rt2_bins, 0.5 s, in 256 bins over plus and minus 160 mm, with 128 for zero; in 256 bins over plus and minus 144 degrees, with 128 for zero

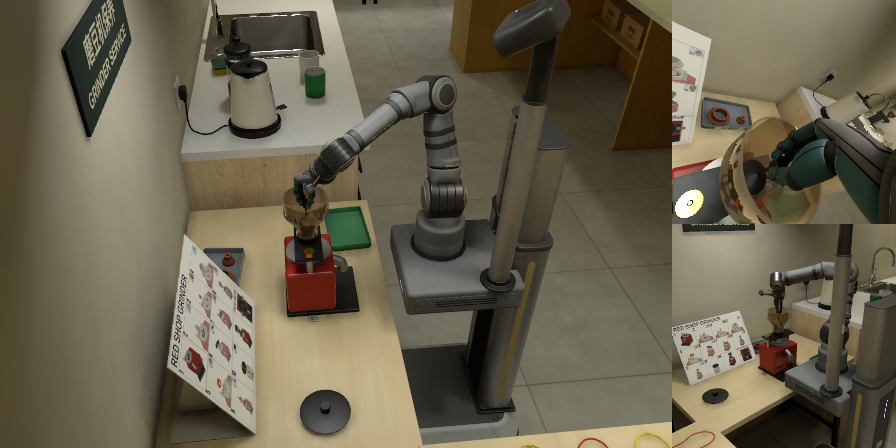R 414 5 320, 2 0 -100, 58 -81 1, 8, tips 13 29 105, 20 50 105, 5 51 105. Base. Camera 433 1270 1252, -6 -78 -62, -100 8 -1

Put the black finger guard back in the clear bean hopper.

0 128 128 128 128 128 128 200 128 118 130 129 135 129 128 135 129 128 128 128
